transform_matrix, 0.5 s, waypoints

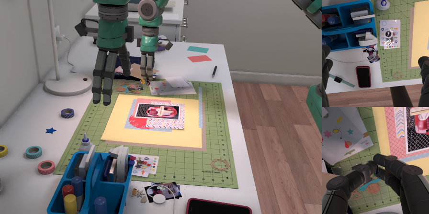R 709 -305 830, 1 11 -99, 11 99 11, 0, tips 0 -6 147, 12 5 148, -12 5 148. L 710 185 1026, 0 0 -100, -14 -99 0, 126, tips 0 75 145, 12 -74 147, -12 -74 147. Camera 529 900 1377, 9 -87 -49, -99 -13 4
right matrix: -0.994 0.108 0.006 0.709 0.108 0.988 0.115 -0.305 0.006 0.115 -0.993 0.830; gripper: 0.000; thumb: 0.000 -0.006 0.147; index: 0.012 0.005 0.148; middle: -0.012 0.005 0.148
left matrix: 0.990 -0.144 0.000 0.710 -0.144 -0.990 0.000 0.185 0.000 0.000 -1.000 1.026; gripper: 0.126; thumb: 0.000 0.075 0.145; index: 0.012 -0.074 0.147; middle: -0.012 -0.074 0.147

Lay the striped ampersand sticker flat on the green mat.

right matrix: -0.997 0.070 0.017 0.754 0.072 0.964 0.256 -0.216 0.001 0.257 -0.967 0.829; thumb: 0.000 -0.001 0.144; index: 0.012 -0.001 0.146; middle: -0.012 0.000 0.146
